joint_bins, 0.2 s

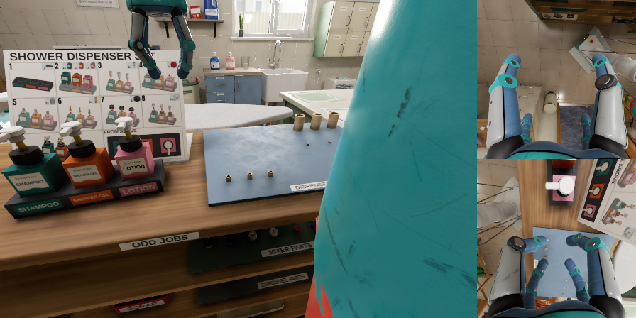R joints 67 73 -51 113 96 -99 141, 414 -315 240, 1 0 -100, 8 -100 0, 44, tips 0 -29 123, 29 0 123, 0 29 123, -29 0 123. L joints 81 67 -51 103 -78 108 -34, 436 285 323, 0 0 -100, 0 -100 0, 126, tips 0 73 123, 73 0 123, 0 -73 123, -73 0 123. Torso joints 539. Base. Head -58 31. Camera 124 -77 276, 45 -73 -52, -85 -53 0

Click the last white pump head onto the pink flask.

117 155 138 148 139 133 124 88 128 128 128 128 128 128 128 128 128 128 128 128 128 128 128 128 128 128 128 255 128 128 128 128 128 128 128 128 128 128 128 128 128 128 128 128 128 128
